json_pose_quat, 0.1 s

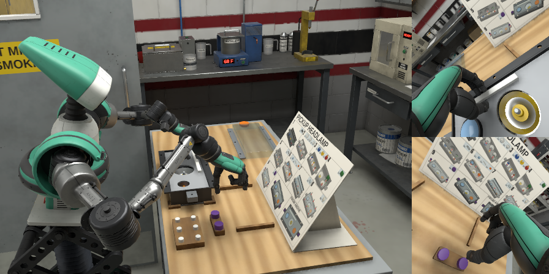R 519 -240 145, 1 1 -100, 100 0 1, 46, tips 15 5 125, 15 89 126, 6 44 75, -10 40 66, -21 39 60. L 445 99 101, 9 1 -100, -100 0 -9, 18, tips 15 -30 124, 24 -64 126, 6 -63 125, -10 -40 62, -21 -40 56. Base. Camera 293 -1270 773, 14 91 -40, 99 -16 -3
{"right": {"position": [0.519, -0.240, 0.145], "rotation": [0.002, 0.706, 0.708, 0.007], "gripper": 0.046, "thumb": [0.015, 0.005, 0.125], "index": [0.015, 0.089, 0.126], "middle": [0.006, 0.044, 0.075], "ring": [-0.010, 0.040, 0.066], "little": [-0.021, 0.039, 0.060]}, "left": {"position": [0.445, 0.099, 0.101], "rotation": [0.035, -0.707, 0.706, -0.031], "gripper": 0.018, "thumb": [0.015, -0.030, 0.124], "index": [0.024, -0.064, 0.126], "middle": [0.006, -0.063, 0.125], "ring": [-0.010, -0.040, 0.062], "little": [-0.021, -0.040, 0.056]}, "base": [0.000, 0.000, 0.000]}

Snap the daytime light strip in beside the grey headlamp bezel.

{"right": {"ring": [-0.010, 0.040, 0.067], "little": [-0.021, 0.039, 0.059]}, "left": {"position": [0.440, 0.099, 0.094], "rotation": [0.035, -0.707, 0.706, -0.030], "ring": [-0.010, -0.040, 0.064], "little": [-0.021, -0.040, 0.058]}}
